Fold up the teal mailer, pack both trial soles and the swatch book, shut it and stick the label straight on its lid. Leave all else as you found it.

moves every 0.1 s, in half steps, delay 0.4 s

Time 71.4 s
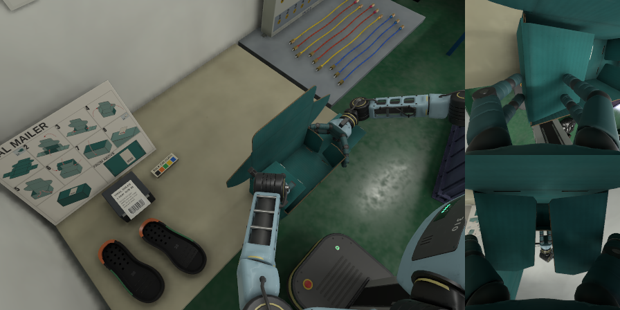C562 R575708369428512432569500427112t518406613i519595613m481594613r481408614e676665379 L531701323521594526569466564059t519538631i519462631m481462631r481538631e510623238

L506512506480500520500
R501512494489498509500 L507514507476500525500r500502501
R500516493491498508500 L507514507473500529500
R499518491493498504500 L507512507474500526500r500501501e521474577
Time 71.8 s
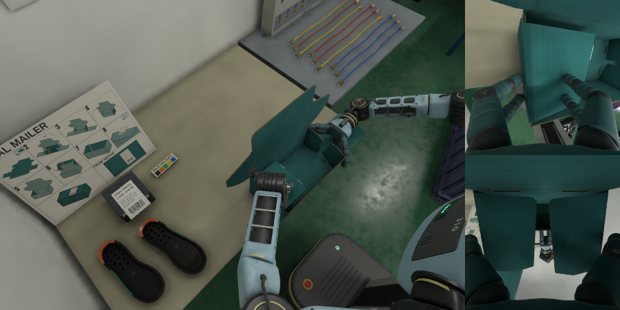C562 R575708368428513432569500427112t518406613i519595613m481594613r481405613e676665379 L531702323518595524571471564059t519538631i519462631m481462631r481539631e511622240

R496520490497496502500 L505512504478500521500
R496520490r500500499 L502510503484500515500
R499518491495498503500r500501501 Lr500501500
R499516491r500502501 Lr500501500
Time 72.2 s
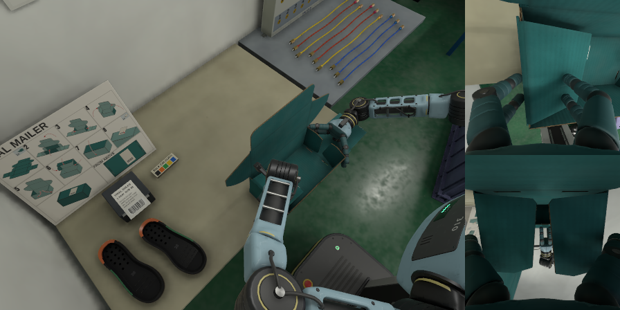C562 R574709368428514432569500427112t518406613i519595613m481595613r481404611e676665379 L532703324506599512573487567059t519538631i519462631m481462631r481540631e512620248

Rr500501501
Rr500502502 Lr500500499
Rm500499501
Rr500503503
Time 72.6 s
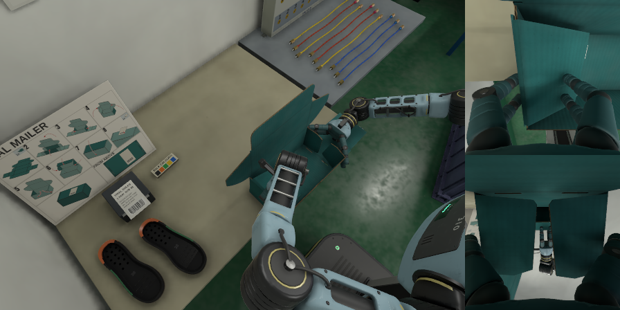C562 R574710368428516432569500427112t518406613i519595613m481596611r481404611e675665379 L532705324498600503574499568059t519538631i519462631m481462631r481539632e514617256

Rt500505504i500494504m500498501r500503503
Rr500503503
hold
Rt500499500i500500501m500499501r500504504 Lr500500501
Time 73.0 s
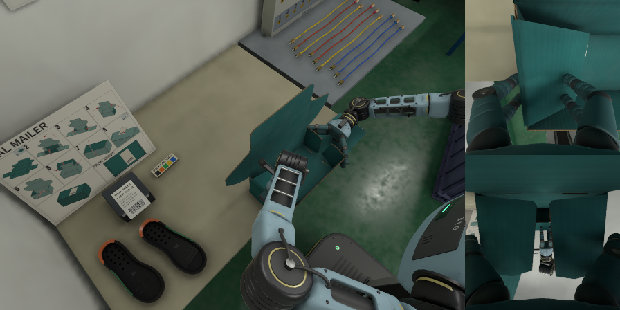C562 R574710368428517432569500427112t518406613i519595613m481596611r481403610e675664379 L532705324498600503574500568059t519538631i519462631m481462631r481539631e514617256

Rt500502502i500498502m500496504r500508507
Rt500504503i500496504m500495505r500509508 Lr500499501
hold
hold
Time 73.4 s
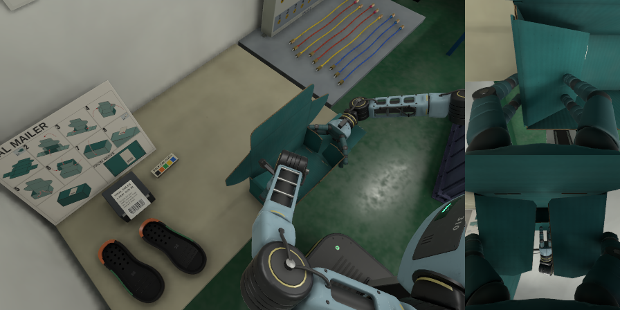C562 R574710368429517432569500428112t518409615i519588617m481593614r481403610e675664379 L532705324498600503574500568059t519538631i519462631m481462631r481539631e515617256

hold
Rm500493506
R498516489i500495503
hold
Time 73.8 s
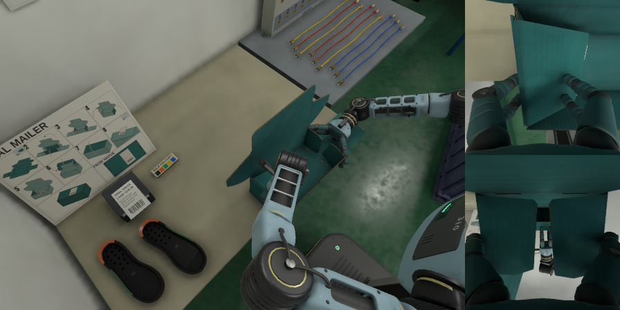C562 R574710368428517433568500427112t518411617i519589617m481595612r481405613e675664379 L532705324498600503574500568059t519538631i519462631m481462631r481538631e514617256

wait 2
L497508499
L499518498r500500499
L499532498499500498500
L499544498496500498500
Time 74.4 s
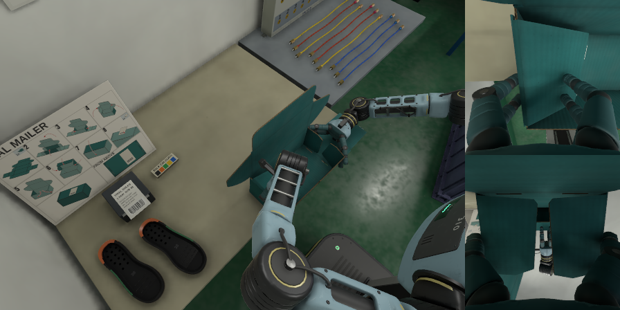C562 R574710368428517433568500427112t518411617i519588618m481594613r481406613e675664379 L532705324498600503574500568059t519538631i519462631m481462631r481538631e514617256

L497550499r500501500
L496550498496500498500
L496544498
R498516489493496507500 L498534497499500498500
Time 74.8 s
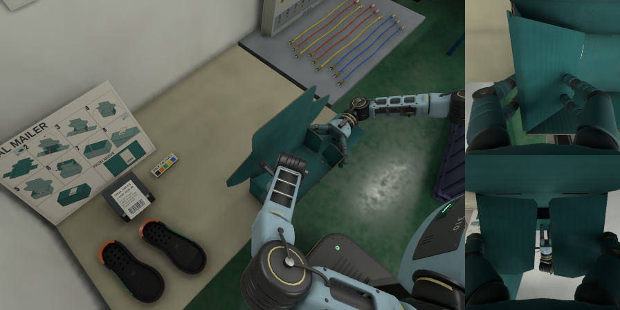C562 R574710368428517433568500427112t518411617i519588618m481594613r481406613e675664379 L532709324499600502574500568059t519538631i519462631m481462631r481537630e514619258

L497522499
L499512498
Lr500500501
hold
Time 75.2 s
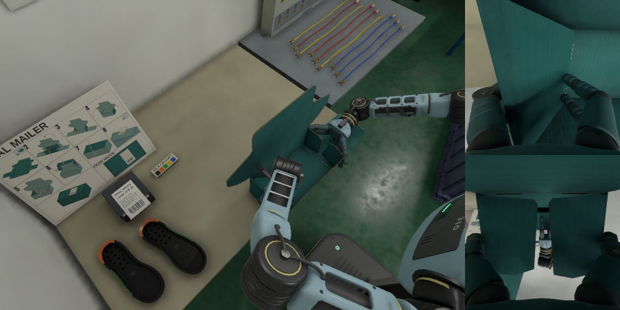C562 R574710368428517433568500427112t518411617i519588618m481594613r481406613e675664379 L532716324500600500574500568059t519538631i519462631m481462631r481538631e514622260

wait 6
Lt499501500
hold
hold
Lt500493500i500510499m500510499r500491499
hold
hold
hold
L500506500i500507499m500507499r500495499
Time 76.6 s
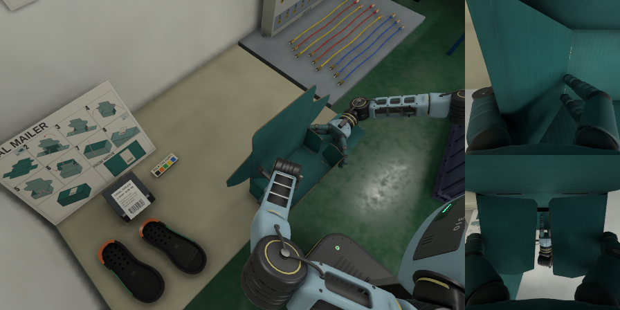C562 R574710368428517433568500427112t518411617i519588618m481594613r481406613e675664379 L532717324500600500574500568060t518539631i519462631m481462631r481538631e514623260

L499506498t500497499i500509499m500509499r500494499
L496506498t500496499i500510499m500510499r500493499
L495506496t500496499m500510499r500492499
L495506496t500496499i500510498m500510498r500491498
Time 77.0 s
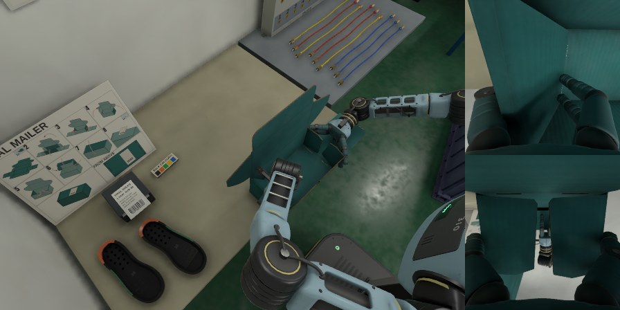C562 R574710368428517433568500427112t518411617i519588618m481594613r481406613e675664379 L532717324499600500574500568049t518533631i519467631m481467631r481532631e514623260

L494504494t500496499i500510498m500510498r500491498
L494504494t500488498i500518496m500518496r500483496
L493504493t500488498i500518496m500518496r500483496
L493504493t500489498i500518496m500518496r500483496
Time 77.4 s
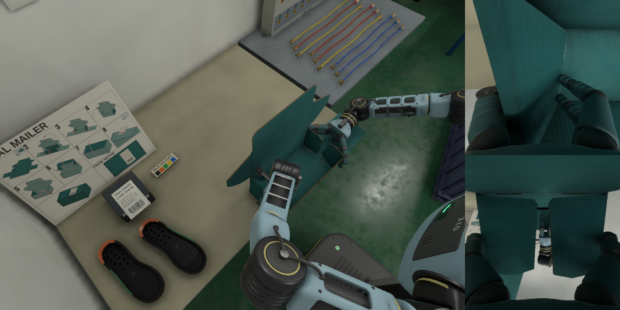C562 R574710368428517433568500427112t518411617i519588618m481594613r481406613e675664379 L531717323499600500574500568042t518529630i519471630m481471630r481529630e514624259

L494502494t500493498i500516495m500516495r500488496
L494504494i500515495m500516495r500486495
L494504494t500493498i500515495r500485494
L493504493t500492497i500515494m500515494r500483493e495510489
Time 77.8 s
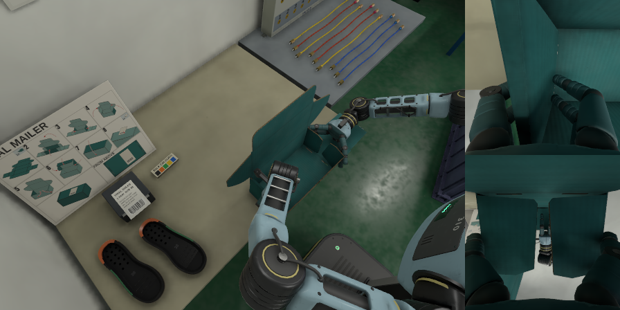C562 R574710368428517433568500427112t518411617i519588618m481594613r481406613e675664379 L530718322499600500574500568023t518519629i519479629m481479629r481519629e514624258

Lt500491497i500516494m500516494r500482493e494516487
L494504494t500490497r500481492
Li500516494m500516494r500481492
Lt500491497i500515493m500516493r500481491
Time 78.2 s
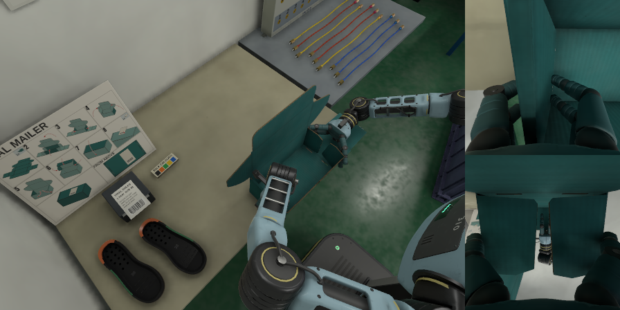C562 R574710368428517433568500427112t518411617i519588618m481594613r481406613e675664379 L529718321500600500574500568020t518519629i519483629m481483629r481518629e513624257

Lt500492497i500516493m500516493r500481492
Lt500489496i500520490m500521490r500479490
Lt500488496i500521490m500521490r500479490
Li500522489m500522489r500478489
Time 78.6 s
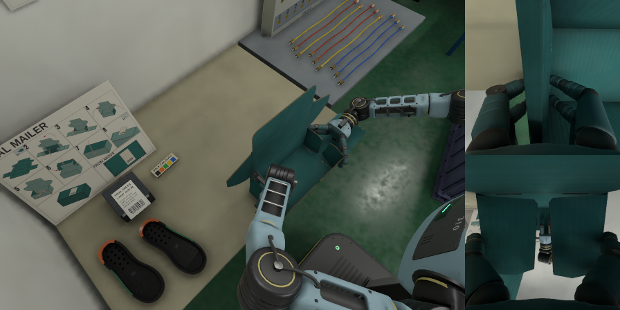C562 R574710368428517433568500427112t518411617i519588618m481594613r481406613e676664379 L528718320500600500574500568011t518514627i519487628m481487628r481514628e513626255

L501506502t500488495i500523488m500523487r500478487
L501510502t500491496i500518491m500519491r500482491
L500512500498500501500t500497498i500506497m500507497r500494497
L496514498496500505500t500501500i500499500m500499500r500501500
L494516494491500508500t500503500i500497500m500497500r500503500
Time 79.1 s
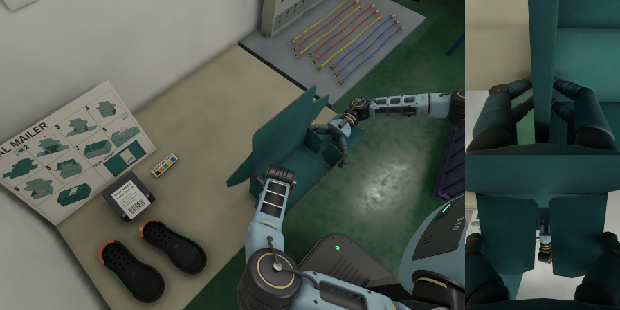C562 R574710368428517433568500427112t518411617i519588618m481594613r481406613e676664379 L528718320500600500573500568003t518509627i519490628m481489628r481509627e513626255

L490516492489500512500t500505500i500495500m500495500r500505500
L489514490489500512500t500514502i500486502m500486502r500514502
L489508490490500511500t500517504i500487503m500487503r500517503
L491508494t500517504i500489503m500489503r500518504
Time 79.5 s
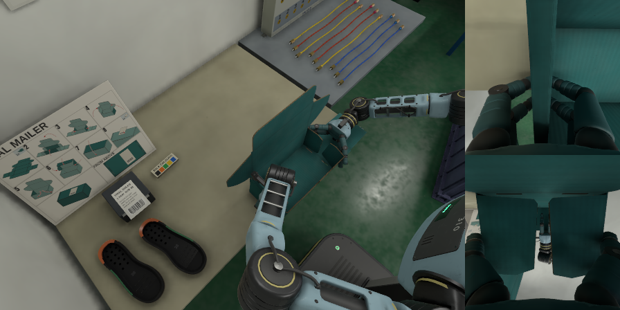C562 R574710368428517433568500427112t518411617i519588618m481594613r481406613e675665379 L528719320498600499573502568006t518511627i519488627m481488628r481510627e513626257

Rr500506505 L494512494t500507502r500508502
L496516498t500500501i500497501m500497501r500502501
L496522498r500498500
L496524498
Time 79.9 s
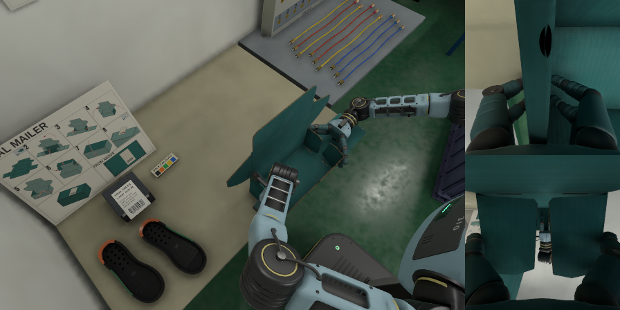C562 R574710368428517433568500427112t518411617i519588618m481593614r481406613e675665379 L527720318492599493573511567032t518525630i519477630m481477630r481524629e514626260

L495526496i500499500m500499500
Rm500495504
hold
L493524497
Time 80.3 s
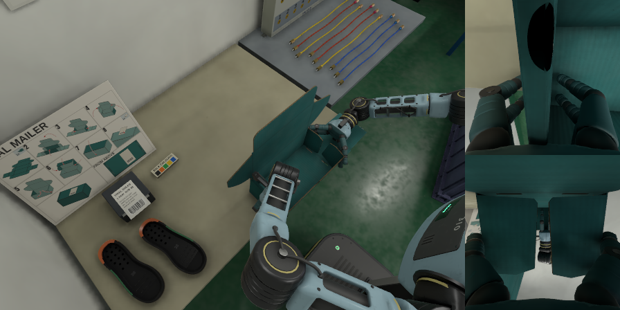C562 R574710368428517433568501427112t518411617i519587618m481593614r481407614e675665379 L526721318491599492573512567039t518528631i519473631m481473631r481529631e514626260

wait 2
R499514491500498496500m500497503r500504504 L496522498499502498500t500494500i500505500m500505500r500495500
R500512493507500488500t500501500i500499500m500499500r500501501 L496520498501500497500
R501506494514502481500t500499499i500502499m500501499r500499499 L497518499503500493500t500494500m500505500r500495500
R502498499516502480500t500496497i500505496m500504497 L500516500506500491500t500494500i500505500m500505500r500495500
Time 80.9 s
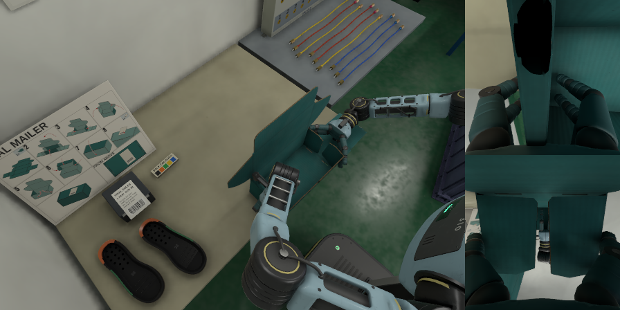C562 R574710368428517432569501427112t518411617i519587619m481591615r481407614e675665379 L527721319491599493573511567039t518528631i519472631m481472631r481528631e514626260

R513494509513502483500 L501512502508500490500t500494500i500505500m500505500r500495500
R525492520i500503498 L501510502510500489500t500494500m500505500r500495500
R539490535i500502499 L503508501508500490500t500494500i500505500m500505500r500495500
R555488546503498501500t500506504i500493504m500493505r500507505 L503508501505500492500t501494500i500505500m500505500r500495500
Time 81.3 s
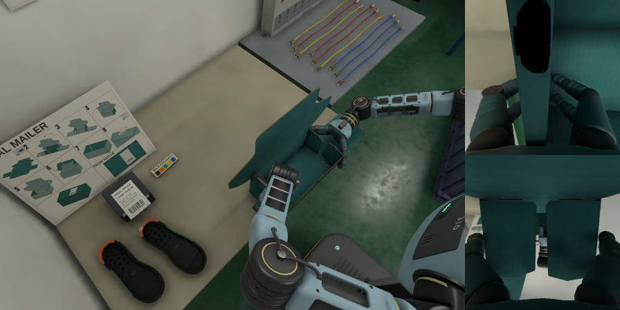C562 R575711368429526434568501427112t518412617i519587619m481590616r481405613e677663380 L527721319493600494573509567028t518522631i519477631m481477631r481524631e514626259

R578490545519496507500t500513509i500488508m500486509r500513509 L502508499503500493500t501494500m500505500r500495500
R600494538537492514500t500513509i500489507r500513509 L499508498t500494499i500505500m500505500r500495500
R616498533550488518500t500512508i500489507m500489506r500513508 Lt500494499i500505500m500505500r500495500
R619502531555486519500t500509505i500491505m500490506r500511506 Lt500499500m500501500r500495500
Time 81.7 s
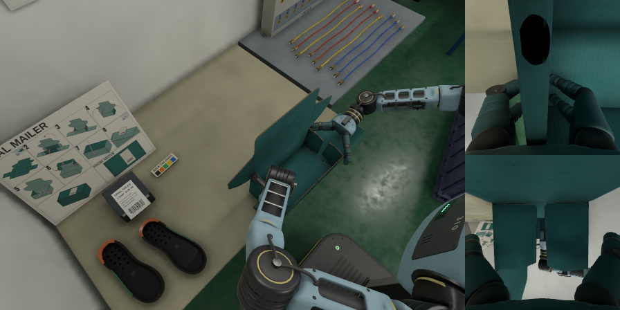C562 R581710373430533436567500426112t518408615i519590617m481594614r481407614e682658381 L528721320498600500574501568014t518514632i519483631m481483631r481517631e513627256

R619502531556486521500t500509505i500492505m500489507r500509505 Li500499500r500495500
R619502531556486521500t500507504i500493504m500489507 Lm500500499r500495500
R621502530556486521500t500505503i500494503m500495503r500504503 Lt500498499i500502499m500502499r500499500
R621502530558486520500t500503502m500495503r500503503 Lt500492497i500512496m500511496r500492496
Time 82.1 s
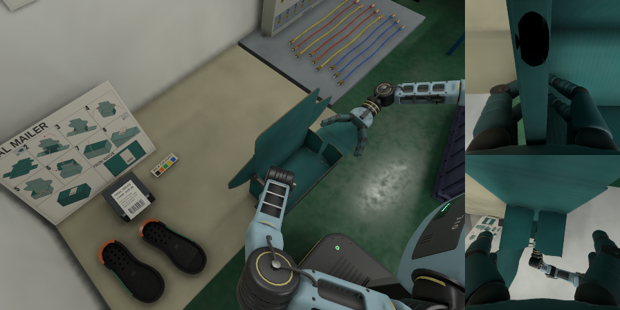C562 R598709380430541442570523432112t518424625i519577625m481579623r481422624e695650378 L528721320499600501574500567007t519510632i519486631m481486632r481512631e512627255

R621502530558486520500t500502501r500503502 Lt500487493i500520491m500520491r500483491
R618504529556486521500m500499501r500501501 Lt500483491i500525487m500526487r500477487
R618514529556486521500t500506502i500492503m500492503r500508503 Li500524488m500524488
R611528529556488521500t500501500i500499501m500499500r500503501 Lr500479488
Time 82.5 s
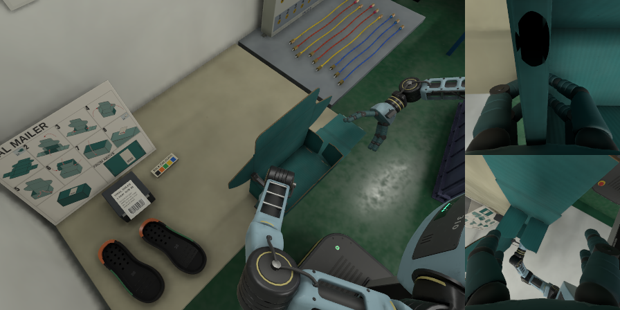C562 R619710386428550452570552450112t518431629i519570629m481570629r481428628e707639372 L528721320500600501574500567006t519509631i519486631m481486631r481510631e512627255

R589558521558488520500t500499500r500502501
R564588514554488518500m500503499
R535612506539490513500
R515622502523494507500
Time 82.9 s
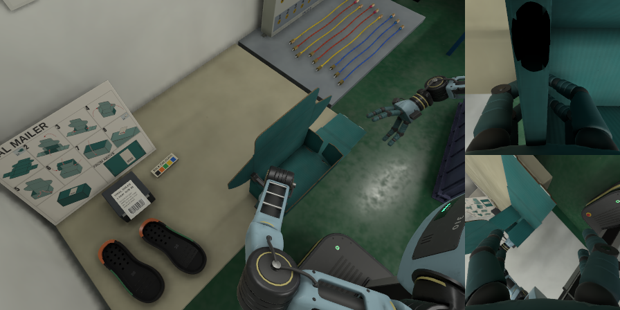C562 R636711391425554462565570472112t518434631i519566630m481566631r481432630e712631367 L528721320500600500574500567003t519508630i519488631m481488631r481508630e512627255

R503624498
R498618497
R498598497
R498574497
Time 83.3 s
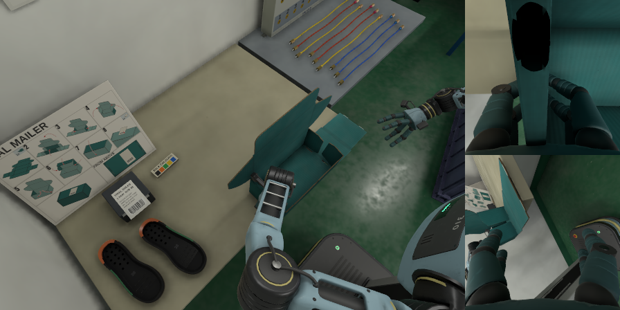C562 R647728394421555473558582498112t518432630i519568630m481568630r481432630e711636369 L528721320499600500574500567003t519508630i519488631m481488631r481508630e512627255

R499544498
hold
hold
hold
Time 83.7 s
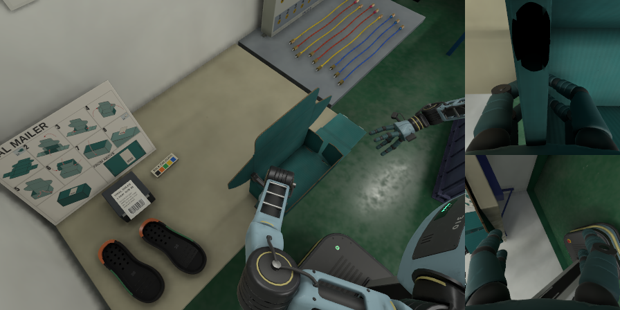C562 R647746394421555473557582499112t518432630i519568630m481568630r481432630e704649372 L528721320499600500574500567003t519508630i519488631m481488631r481508630e512627255

hold
R475500497
R451502498
R431502496e478510514
R430500497 Lt500485493
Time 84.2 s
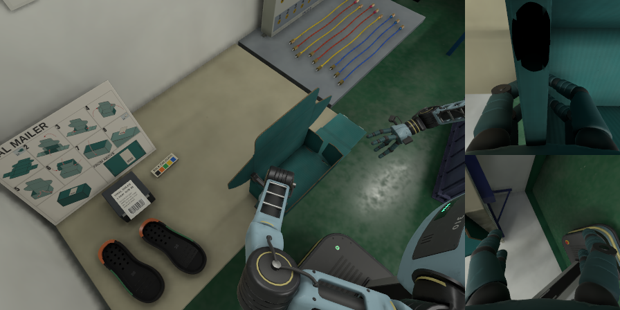C562 R647748394421556474558581499112t518432630i519568630m481568630r481432630e703651372 L528721320499600500574500567003t519508630i519488631m481488631r481508630e512627255

R448494497
R473488498
R490480499
R497474499
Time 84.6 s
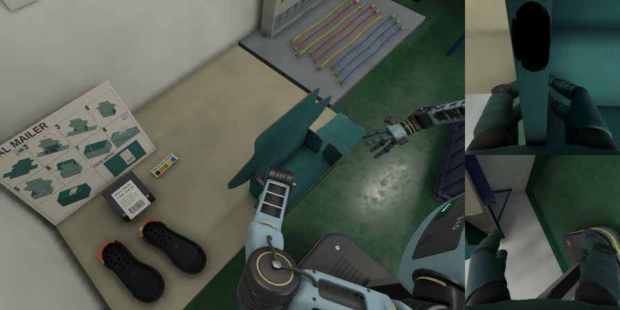C562 R639749393421556474558581499112t518432630i519568630m481568630r481432630e700652374 L528721320499600500574500567003t519508630i519488631m481488631r481508630e512627255

R499466498
R499458498t500501500i500499500m500499500r500501500
R496440498
R494424494t500502501
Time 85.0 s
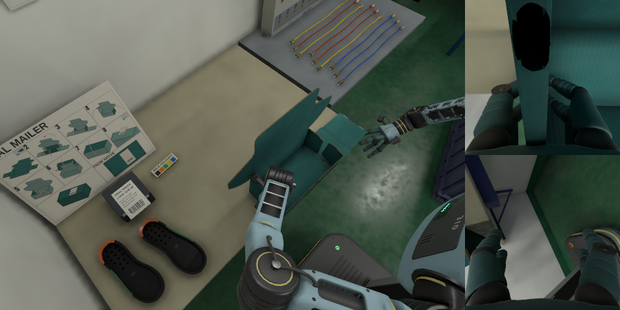C562 R635747393421556474558581499112t518432630i519568630m481568630r481432630e701651374 L528721320499600500574500567003t519508631i519488631m481488631r481508630e512627255

R488410489t500506502i500493503m500492503r500507503
R483404485t500511504i500485505m500484505r500515505
R475402480t500518504i500474506m500474506r500525506
R471402476t500514502i500479504m500479504
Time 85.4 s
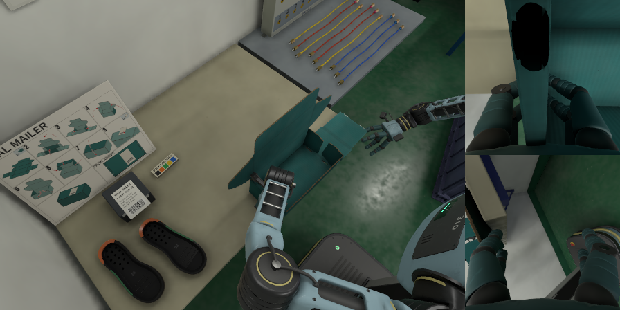C562 R634741393421556474558581499112t518433630i519567630m481568630r481433630e703647373 L528721320499600500574500567003t519508631i519488631m481488631r481508630e512627255

R465406470t500511501i500481502m500482502r500518502
R460410466t500505500i500491500m500491500r500509500
R456418464t500506499i500490499m500490499r500510499
R455426462t500503498i500496498m500496498r500504498
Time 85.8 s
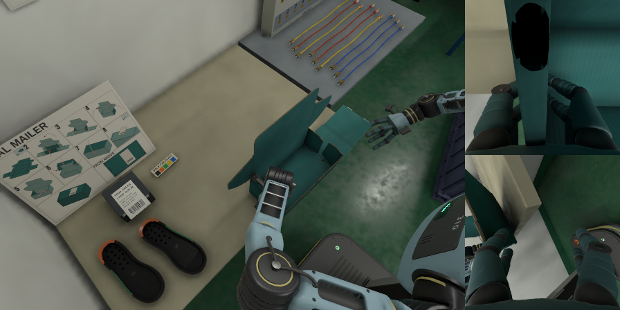C562 R632724391422556474559581499088t518447635i519551635m481550635r481449635e711635368 L528721320500600501574500567003t519508631i519488631m481488631r481508630e512627255

R460440466t500505498i500493498m500493498r500507498
R468456473t500485497i500521496m500520496r500480496
R479474482t500482496
Rt500480496m500520497
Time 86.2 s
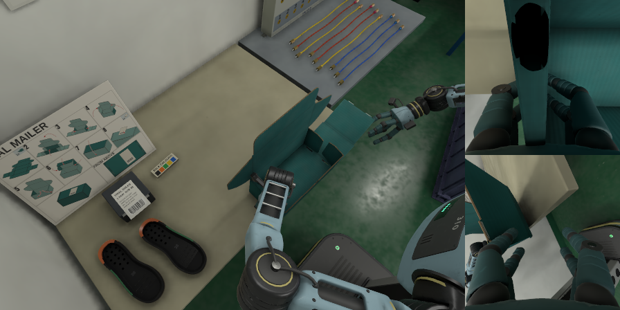C562 R625709386422556474559581499063t518457634i519536636m481536636r481463636e715628364 L528721320500600501574500567003t519508631i519488631m481488631r481508630e512627255

Rt500487497
Rt500492498
hold
Rt500499500
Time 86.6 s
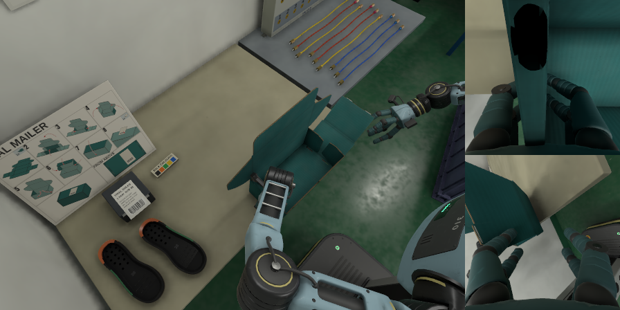C562 R620702382422556474558581499088t518446631i519550633m481549633r481450633e715626363 L528721320500600501574499568003t519508631i519488631m481488631r481508630e512627255

R494494494t500505502i500498500m500498500r500502500
R484484489t500513503i500489501m500489501r500511501
R467470478t500517504i500482502m500481502r500519502
R450456463t500520502i500474500m500473500r500526500
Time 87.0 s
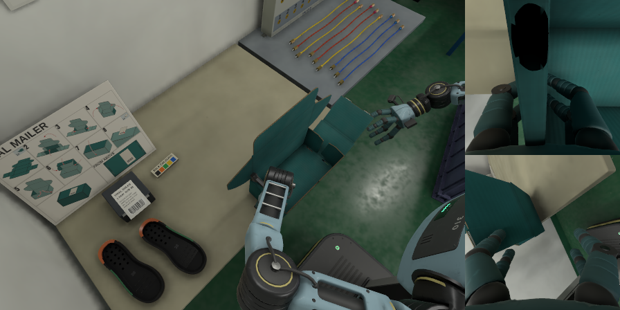C562 R620702382421556474558581499102t518437629i519556632m481555631r481445632e715626363 L528721320500600501574499568003t519508631i519488631m481488631r481508630e512627255

R438448447t500514500i500481499m500481499r500519499
R429446436t500515497i500480496m500480496r500519496
R424450432t500495498i500511499m500512499r500488499
R421458432t500491499
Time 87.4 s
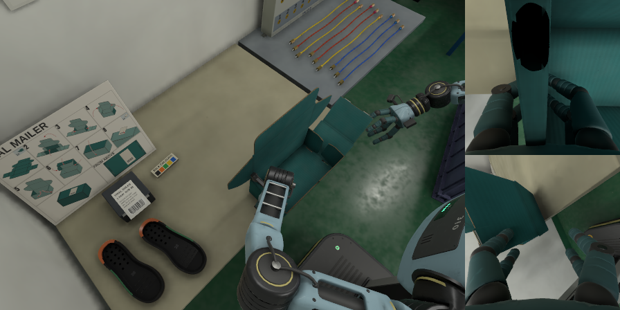C562 R616698379421556474558581499070t519455633i519541633m481540633r481460633e715625363 L528721320500600501574500567003t519508631i519488631m481488631r481508630e512627255

R428466439i500515500m500516500r500485500
R439476449t500494499
R459484465
R477492479i500501500m500501500r500499500
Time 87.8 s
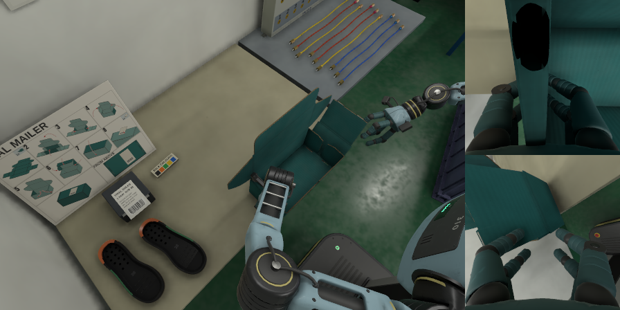C562 R606691370422557474559581499053t519463631i519532631m481531631r481468631e714625364 L528721320500600501574500567003t519508631i519488631m481488631r481508630e512627255

hold
Rt500500501
Rt500501501
hold
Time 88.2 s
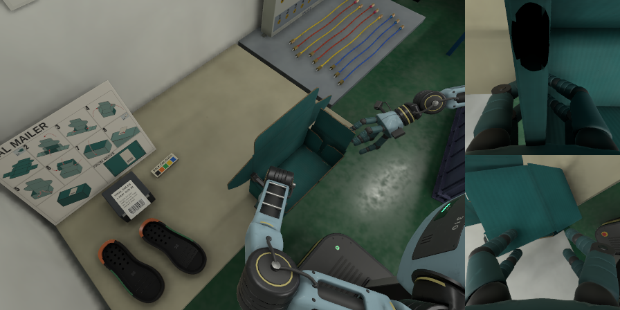C562 R596687362422556474558581499072t519454630i519542631m481542631r481458631e710629369 L528721320500600501574500567003t519508631i519488631m481488631r481508630e512627255

R501500502
R509502511501498502500t500505500i500493500m500492500r500507500
R522506524501494502500t500510500i500485499m500484499r500515499
R541512545503488505500t500516499i500477497m500476497r500524497
R556518562505482508500t500516498i500478496m500479496r500522496
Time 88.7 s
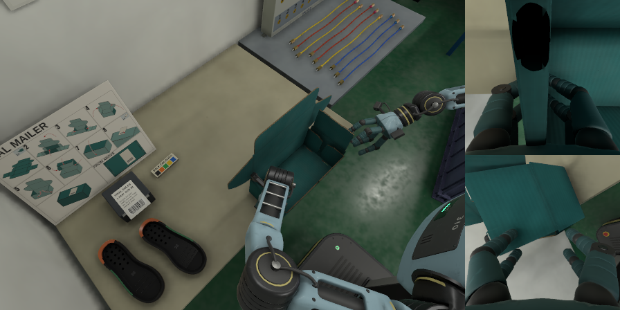C562 R596687362421556474558581499072t519455631i519543631m481543631r481457631e710629369 L528721320500600501574500567003t519508631i519488631m481488631r481508630e512627255

R564528575507476515500t500518497i500478495m500479495r500522495
R569538579509472518500t500500501i500506502m500507502r500493502
R569548579509470518500r500488503
R567558576508472516500t500496502i500511503m500511503r500489503
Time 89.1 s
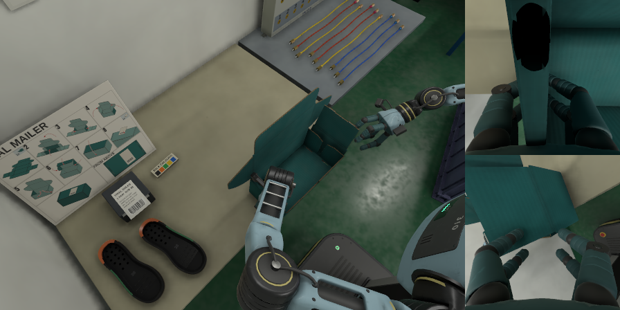C562 R602689368422555470556583503038t519470630i519524629m481523629r481476629e712627367 L528721320500600501574500567003t519508631i519488631m481488631r481508630e512627255

R563572569507474515500m500504501
R559582562508476512500t500504500i500497500m500497500r500503500
R552588555508478512500t500504499i500493499m500493499r500507499
R543588546506480510500t500502500i500497500m500497500r500503500
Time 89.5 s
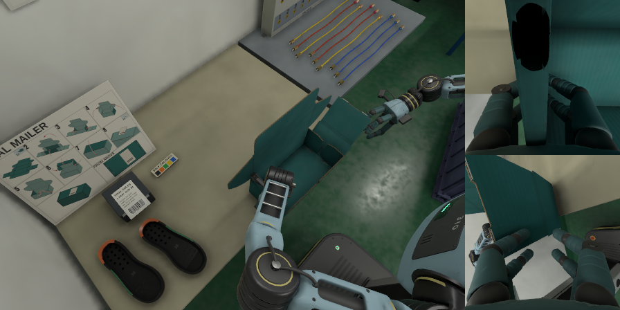C562 R613696381422548460546587515039t519472631i519527631m481527631r481473631e711630368 L528721320500600501574500567003t519508631i519488631m481488631r481508630e512627255

R534578535505482508500t500506498i500491498m500492498r500508498
R523558528507484507500t500503501i500498501m500498501r500502501
R508536523505490504500t500504499i500494499m500494499r500506499 Lt500486493i500524487
R492516524t500500501i500501501m500501501r500499501
